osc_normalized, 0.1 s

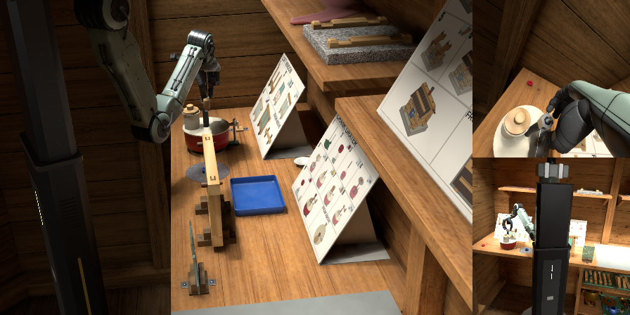R 496 315 207, 0 -2 -100, 58 81 -2, 42, tips 19 26 149, 31 88 150, 8 85 150, -13 48 74. Base. Camera -329 -1539 954, 40 80 -44, 88 -47 -4

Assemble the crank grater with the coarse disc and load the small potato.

[0.000, 0.000, 0.000, 0.000, 0.000, 0.000, 0.06, 0.000, 0.000, 0.000, 0.000, 0.000, 0.000, 0.000, 0.000, 0.000, 0.000, -0.002, 0.007, 0.000, 0.000, 0.000]
